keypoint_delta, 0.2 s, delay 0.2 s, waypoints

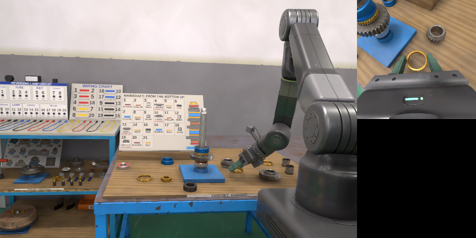R 248 350 1009, -50 70 52, 72 0 69, 57. Base. Camera 403, 1 16 99, 100 -3 0

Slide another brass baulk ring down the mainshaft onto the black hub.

R494402500509500506493500491 B500500500
